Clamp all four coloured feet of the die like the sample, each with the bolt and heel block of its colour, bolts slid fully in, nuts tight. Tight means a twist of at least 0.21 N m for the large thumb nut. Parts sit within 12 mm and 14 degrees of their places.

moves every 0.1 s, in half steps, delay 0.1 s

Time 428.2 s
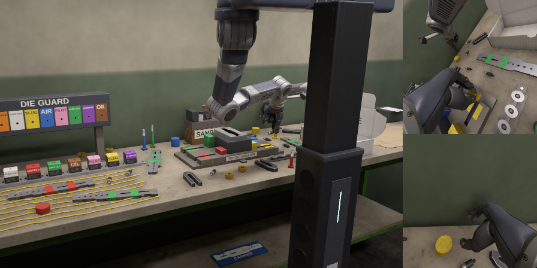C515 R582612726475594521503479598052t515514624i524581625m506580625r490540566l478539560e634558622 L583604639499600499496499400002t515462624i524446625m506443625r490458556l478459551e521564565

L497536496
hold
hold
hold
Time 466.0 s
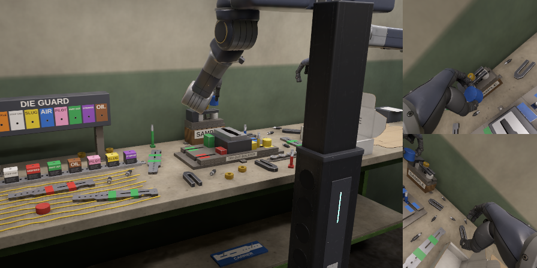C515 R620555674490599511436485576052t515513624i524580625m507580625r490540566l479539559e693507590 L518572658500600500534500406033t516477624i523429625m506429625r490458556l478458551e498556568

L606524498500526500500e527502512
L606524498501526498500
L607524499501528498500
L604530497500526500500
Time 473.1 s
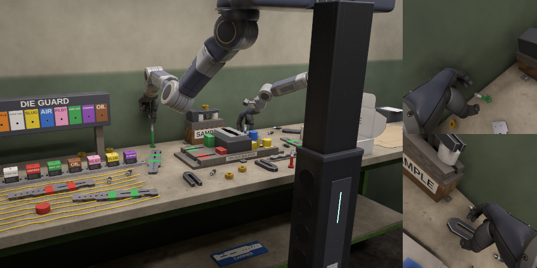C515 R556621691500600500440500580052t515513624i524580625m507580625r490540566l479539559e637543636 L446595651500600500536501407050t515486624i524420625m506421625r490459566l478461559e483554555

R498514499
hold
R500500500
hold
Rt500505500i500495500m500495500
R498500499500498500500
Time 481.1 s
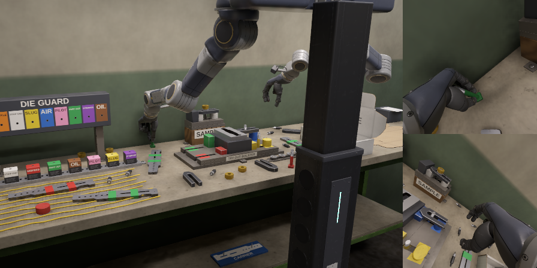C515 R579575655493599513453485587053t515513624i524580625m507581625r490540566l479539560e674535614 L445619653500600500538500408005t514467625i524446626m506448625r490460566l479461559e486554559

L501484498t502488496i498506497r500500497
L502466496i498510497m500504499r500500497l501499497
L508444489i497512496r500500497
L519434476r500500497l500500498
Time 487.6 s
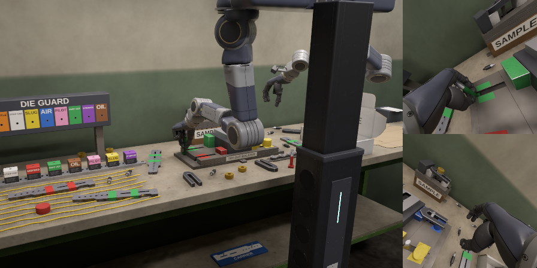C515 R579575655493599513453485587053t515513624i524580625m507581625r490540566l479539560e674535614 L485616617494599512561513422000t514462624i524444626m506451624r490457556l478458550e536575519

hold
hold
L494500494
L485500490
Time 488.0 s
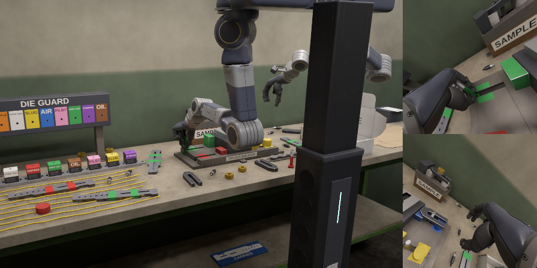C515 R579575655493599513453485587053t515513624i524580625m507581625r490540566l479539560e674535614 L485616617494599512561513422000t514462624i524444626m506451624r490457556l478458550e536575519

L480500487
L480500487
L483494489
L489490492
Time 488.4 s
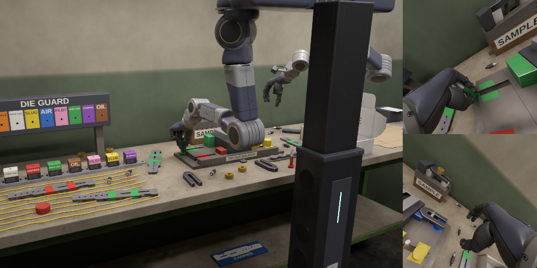C515 R580575655492599513453485587053t515513624i524580625m507581625r490540566l479539560e674535614 L482616616494599513561513422000t514462624i524444626m506450624r490457556l478458550e536575519

L493490496t504491498m501499501
hold
hold
hold
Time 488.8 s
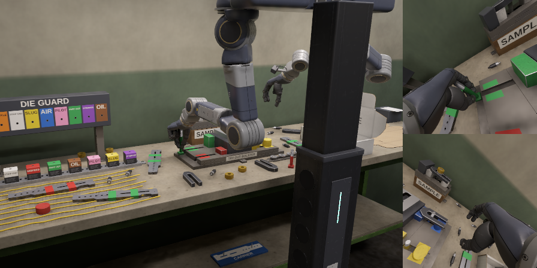C515 R579575655493599513453485587053t515513624i524580625m507581625r490540566l479539560e674535614 L480615615494599512561513422000t515463624i524444626m506450624r490457556l478458550e536575519

L498500499499502497500
L498504499497504494500
L496506498
L498506499
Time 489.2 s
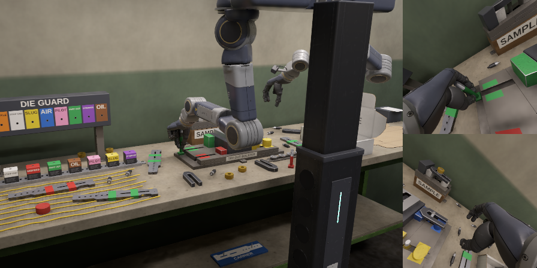C515 R580575655493599513453485587053t515513624i524580625m507581625r490540566l479539560e674535614 L480615615497599511560511421000t515463624i524444626m506451624r490457556l478458550e535575520

L503504499501500498500
L507502499
L511502501
L513502505
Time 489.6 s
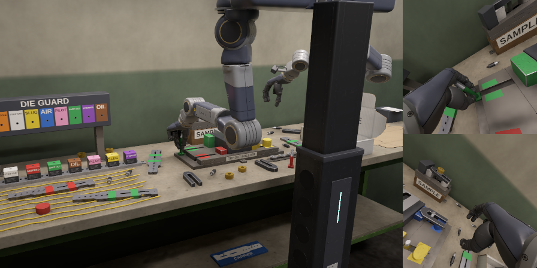C515 R579575655493599513453485587053t515513624i524580625m507581625r490540566l479539560e674535614 L480616615498599511560510421000t515462624i524444626m506451624r490457556l478458550e534575520

L515502506
L515502506
L516502504
L514502503
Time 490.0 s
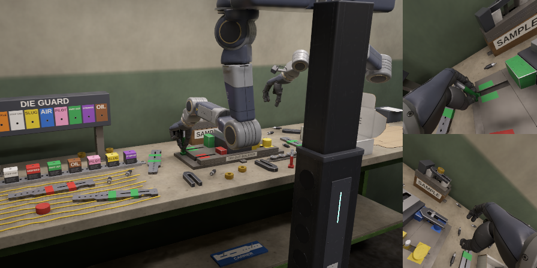C515 R579575655493599513453485587053t515513624i524580625m507581625r490540566l479539560e674535614 L483616616498599511560510421000t515462624i524444626m506451624r490457556l478458550e534575520

L508502502
L504502500
hold
hold
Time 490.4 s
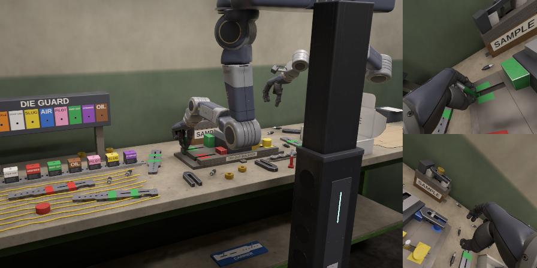C515 R580575655493599513453485587053t515513624i524580625m507581625r490540566l479539560e674535614 L485616618498599511560510421000t515462624i524444626m506451624r490457556l478458550e534575520

L515500506
L531500514
L536500517
L537500515
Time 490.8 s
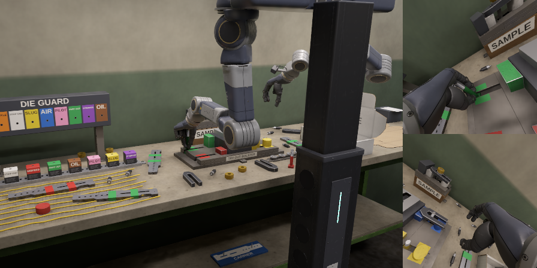C515 R579575655493599513453485587053t515513624i524580625m507581625r490540566l479539560e674535614 L488616619498599511560510421000t515462624i524444626m506451624r490457556l478458550e533575520

L539500516
L536500517
L534500516
L531500514
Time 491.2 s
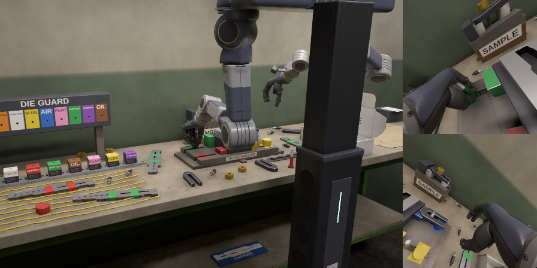C515 R580575655493599513453485587053t515513624i524580625m507581625r490540566l479539560e674535614 L496616623498599511560510421000t515462624i524444626m506451624r490457556l478458550e530575520

L524500511
L517500507
L508500502t502491497m500498501
hold
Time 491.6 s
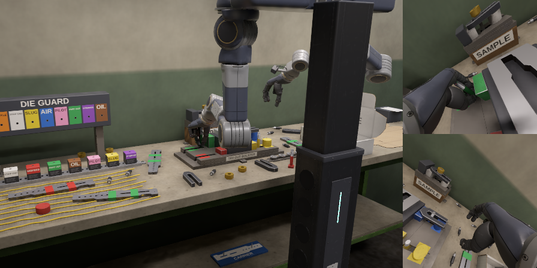C515 R580575655493599513453485587053t515513624i524580625m507581625r490540566l479539560e674535614 L502616626498599511560510421000t515462624i524444626m506451624r490457556l478458550e528575521

hold
R514498512 L503500499500500500500t501496499i499506498m500499500
R532498529 Lt501500500i500501500m501500500
R547500543e530462482 Lt500502500i500498500m500498500
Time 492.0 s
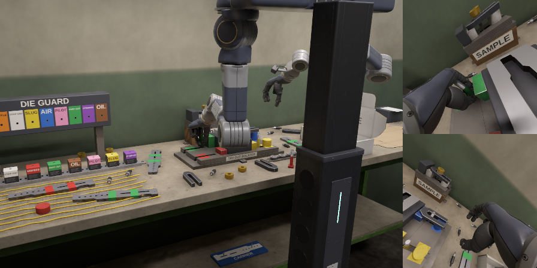C515 R580575656493599513452485587053t515513624i524580625m507581625r490540566l479539560e675534614 L502616626498599511560510421000t514462624i524444626m506450624r490457556l478458550e527575521

R551500548e533458481 L503496499t500503500i499497500m500497500
R545498543e524466485 L503474499t500504500i500496500m500495501
R531498530e514476491 L502446501t500507500i500492499m500487501r500501502l500501501
R516498513 L500424500t501515500i499486499m500479500r500503503l501502505
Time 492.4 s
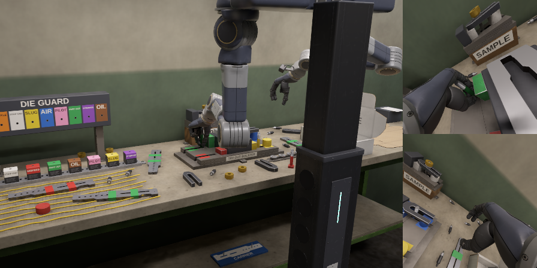C515 R590575666493599513452485587053t515513624i524580625m507581625r490540566l479539560e681526610 L502614626498599511560510421007t514466624i524440627m506448624r490457556l478458550e527576522

R505498503 L499414497t501521500i499482499m500475499r500502506l500501504
L500412496t500515500i499486500m500481500r500501504l501502504e453498525
L510414494500502500500i500493500m500491501l501501504
L540440485498508499500m500499501r500500502l501501504
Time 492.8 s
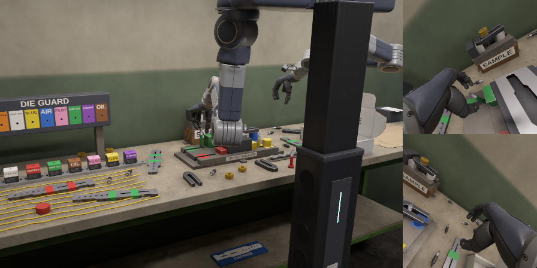C515 R593575668492599513453485587053t515513624i524580625m507581625r490540566l479539560e683524609 L503596627498599511560510421049t515485624i523422626m506421624r490460561l478460555e521575525

L579466476494516499500r500500502
L596480470494520499500r500500502
L599484467496520500500r500500502l500500501
L599486467496520500500r500500502
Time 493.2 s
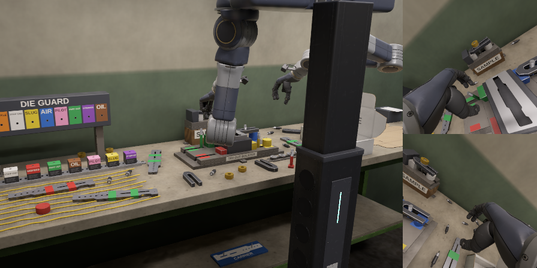C515 R592575668493599513453485587053t515513624i524580625m507581625r490540566l479539560e682524609 L517587622499600509552508415052t515487624i524420626m506420625r490460564l479461559e519575527

L596486470494520499500r500500502
L595486471494518499500
L596486470494518499500
L597486468496520500500
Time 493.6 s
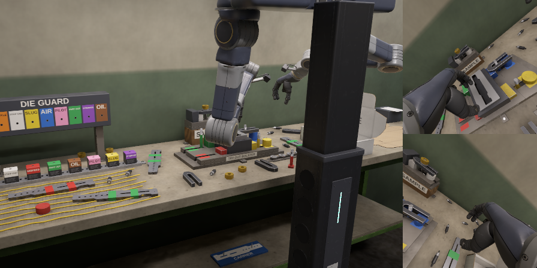C515 R593575668492599513453485587053t515513624i524580625m507581625r490540566l479539560e682524609 L536584617500600505541505409052t515487624i524420626m506420625r490460566l479461560e518575529

L593486471495520502500
L577488475496516500500
L555492482496510500500
L529496488498506499500
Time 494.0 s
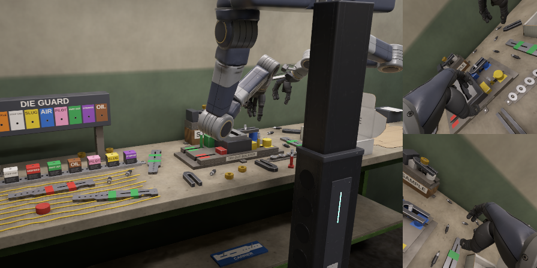C515 R592575668493599513453485587053t515513624i524580625m507581625r490540566l479539560e682524609 L558581610499600501526501403052t515487624i524420626m506420625r490460566l479461560e514573542

hold
hold
hold
hold
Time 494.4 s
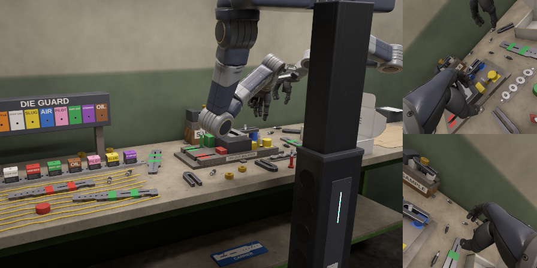C515 R592575668493599513453485587053t515513624i524580625m507581625r490540566l479539560e682525609 L562581609500600500524500403052t515487624i524420626m506420625r490460566l479461560e514572545

hold
R500500496
hold
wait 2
B498497500
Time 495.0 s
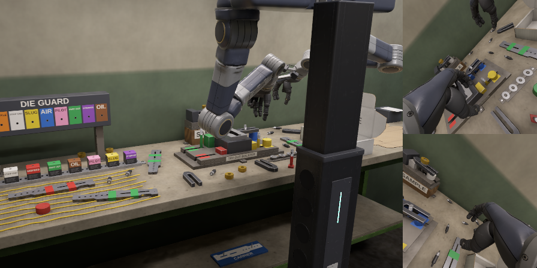C515 R592575668493599513453485587053t515513624i524580625m507581625r490540566l479539560e682525609 L562581609500600500524500403052t515487624i524420626m506420625r490460566l479461560e514572544

B493488499
R502498496 B486474499
B479462499
B474454498
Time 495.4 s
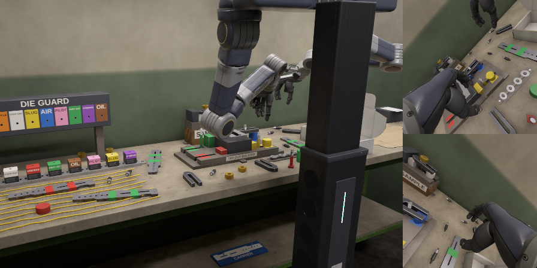C515 R597575667493599513453485587053t515513624i524580625m507581625r490540566l479539560e689525609 L566581609501600500523500403052t515487624i524420626m506420625r490460566l479461560e520572545

B471451497
B472451498
B475456499
B480465499
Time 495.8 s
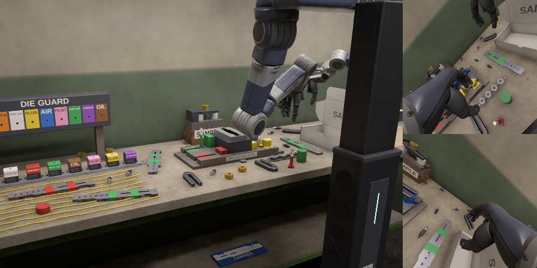C515 R625575667492599513453485587053t515513624i524580625m507581625r490540566l479539560e713525607 L593581609499600500523501403052t515487624i524420626m506420625r490460566l479461560e544572544

B487478499
B495491499
hold
hold
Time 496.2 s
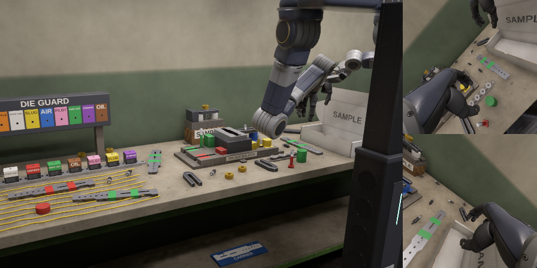C515 R637575666492599513454485587053t515513624i524580625m507581625r490540566l479539560e725525608 L606581608499600500523501403052t515487624i524420626m506420625r490460566l479461560e557572543

hold
hold
hold
hold
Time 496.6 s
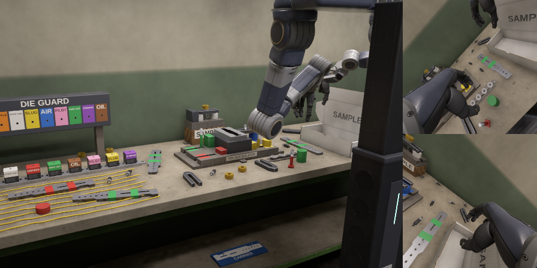C515 R635575667493599513453485587053t515513624i524580625m507581625r490540566l479539560e725525607 L603581609500600500523500403052t515487624i524420626m506420625r490460566l479461560e556572544

hold
hold
hold
R493514519498508499500 L473498495502498501500
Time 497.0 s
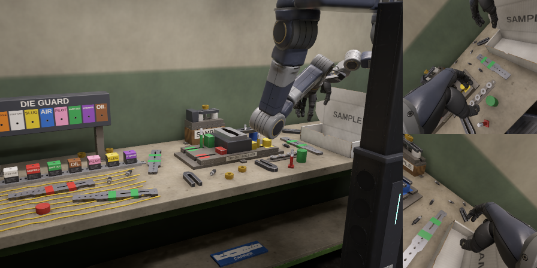C515 R636575667493599513454485587053t515513624i524580625m507581625r490540566l479539560e725525607 L605581609500600500522500403052t515487624i524420626m506420625r490460566l479461560e556572544

R489532542496518498500 L446494492504494502500
R481546562496524498500 L420492490504492500500
R475554573496528498500e437544555 L405492491504492500500
R475558577495530497500e431536559 L399492490506490501500
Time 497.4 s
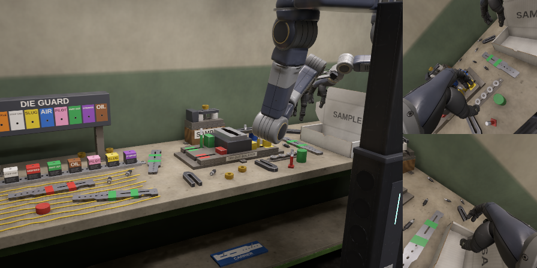C515 R634581675495599511463487592053t515513624i524580625m507581625r490540566l479539560e719531613 L594580608499600502526502403052t515487624i524420626m506420625r490460566l479461560e559575533

R476556580495532497500e426532556 L397492489505490503500
R478558581495532497500e421530551 L398492487505490503500
R476558580496532500500e418522549 L399492490505490503500
R476558580496532500500e414514548 L397492489505490503500
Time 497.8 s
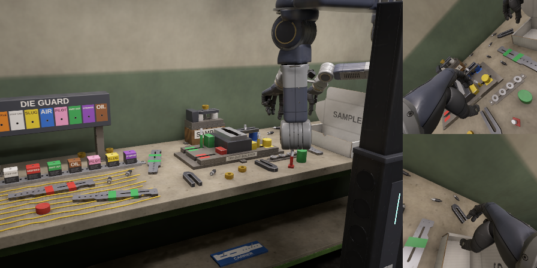C515 R629594693499600507485493599053t515513624i524580625m507581625r490540566l479539560e703538626 L572578606499600506533506406052t515487624i524420626m506420625r490460566l479461560e575575515

R476556580496532500500e408508547 L397492489505490503500
R476556580496530500500e400504545 L398492487505490503500
R477554578496530500500e392498538 L398492487505490503500
R482542565497524501500e399494529 L399492490505490503500
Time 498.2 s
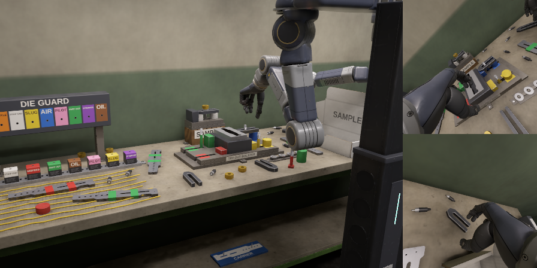C515 R624606708500600502506498600053t515513624i524580625m507581625r490540566l479539560e683540635 L553577605497600509539509408052t515487624i524420626m506420625r490460566l479461560e580574516

R488528545500518500500e420492519 L404492490505490503500
R495512522502510501500e454496510 L423492491505492503500
R497500505 L446494492
L472496492501498503500
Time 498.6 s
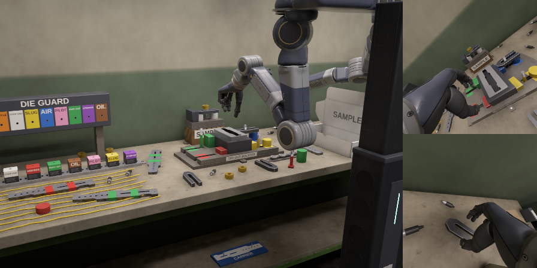C515 R620615721500600500522500598053t515513624i524580625m507581625r490540566l479539560e667539639 L530575603494599513546514412052t515487624i524420626m506420625r490460566l479461560e575575520

hold
hold
hold
L500500500
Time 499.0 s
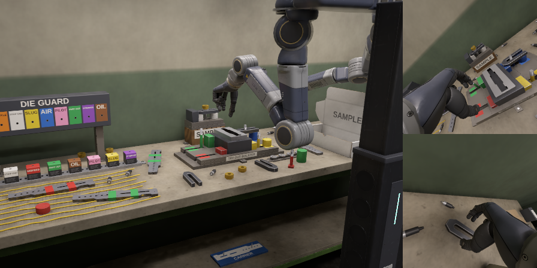C515 R620615721500600500522500597053t515513624i524580625m507581625r490540566l479539560e667539639 L526575602493599513546515413052t515487624i524420626m506420625r490460566l479461560e574575521

hold
hold
R501496498
hold
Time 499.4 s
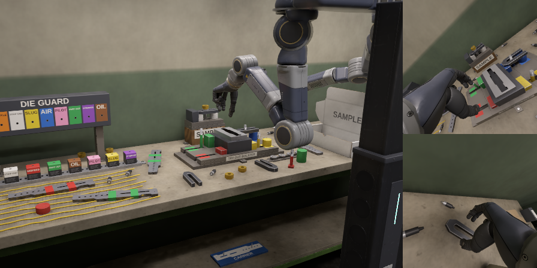C515 R620615721500600500522500598053t515513624i524580625m507581625r490540566l479539560e667539639 L526575602493599513546515413052t515487624i524420626m506420625r490460566l479461560e573575521

hold
hold
R502522496500502500500
R502544496500504500500
R499548497500504500500
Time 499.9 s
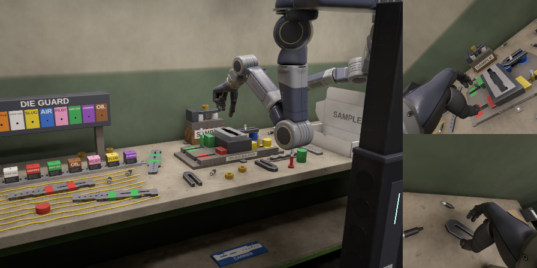C515 R620615721500600500522500597053t515513624i524580625m507581625r490540566l479539560e666539639 L526575602493599513546515413052t515487624i524420626m506420625r490460566l479461560e573575521

R500538500
R501522498
hold
hold
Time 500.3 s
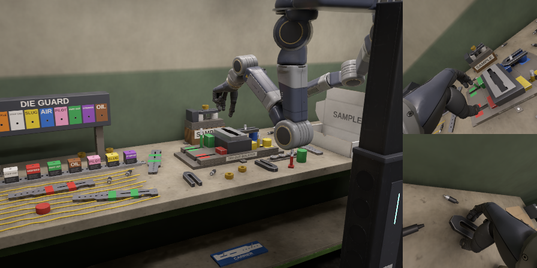C515 R621625721500600500525500597053t515513624i524580625m507581625r490540566l479539560e659542638 L526575602493599513546515413052t515487624i524420626m506420625r490460566l479461560e573575521

hold
hold
Rt500505500i500495500m500495500 L479500493
L456500488
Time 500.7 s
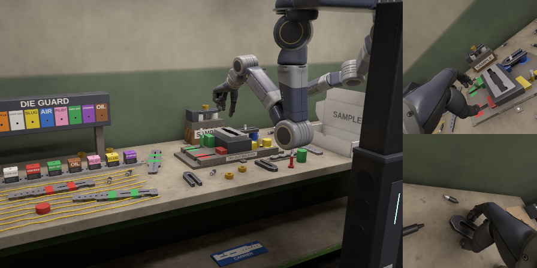C515 R621625721500600500525500597053t515513624i524580625m507581625r490540566l479539560e659542638 L526575602493599513546515413052t515487624i524420626m506420625r490460566l479461560e573575521

R499498497t500505500i500495500m500495500 L436500485
Rt500504500i500495500m500495500 L427500484
Rt500504500i500495500m500495500 L435498486
Rt500504500i500498500m500495500 L455498488
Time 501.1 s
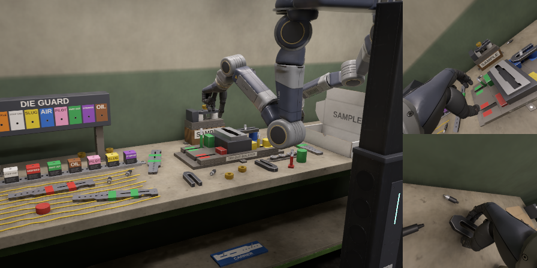C515 R621625721500600500525500597041t515518624i524574625m507574625r490540566l479539560e659542638 L514575600493599513546515413052t515487624i524420626m506420625r490460566l479461560e567576524

Rt500499500m499500500 L477498492
Rt501510498i499494499m499496499r500500499l500501499
Rt502521495i498489498m499491497r500500497l500500497
Rt502529491i498486496m500487495l501500497 L504500497
